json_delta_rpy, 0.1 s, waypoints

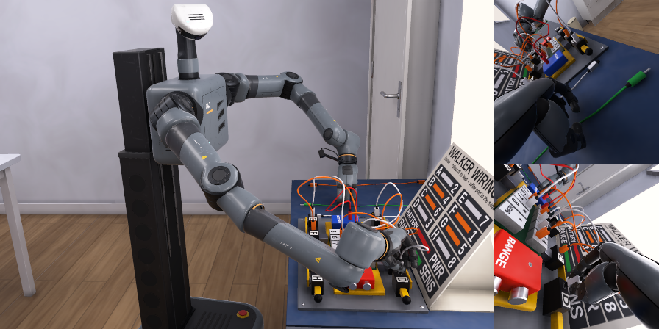R 681 -369 70, 45 28 -85, 17 91 39, 0, tips 14 43 122, 25 62 126, 6 52 123, -13 50 121. L 520 123 8, 1 -1 -100, -11 99 -1, 7, tips 17 -30 108, 25 -63 109, 6 -44 75, -13 -40 67. Base. Camera 609 -1358 623, -26 92 -30, 97 26 -5

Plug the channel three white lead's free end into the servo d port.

{"right": {"position": {"x": 0.0, "y": 0.0, "z": -6.0}, "rotation": {"roll": -0.5, "pitch": -0.1, "yaw": -0.1}, "thumb": {"thumb_x": 7.0, "thumb_y": 27.0, "thumb_z": -13.9}, "index": {"index_x": -2.1, "index_y": -22.9, "index_z": -9.0}, "middle": {"middle_x": 0.0, "middle_y": -6.3, "middle_z": -3.4}, "ring": {"ring_x": -0.3, "ring_y": 0.4, "ring_z": 0.0}}, "left": {"position": {"x": 0.5, "y": -1.9, "z": -4.0}, "rotation": {"roll": -0.1, "pitch": -0.1, "yaw": 0.1}, "thumb": {"thumb_x": 0.2, "thumb_y": -0.5, "thumb_z": -0.1}, "index": {"index_x": -0.2, "index_y": -0.2, "index_z": 0.2}, "middle": {"middle_x": 0.0, "middle_y": 0.0, "middle_z": 0.1}, "ring": {"ring_x": -0.3, "ring_y": -0.1, "ring_z": -1.3}}}
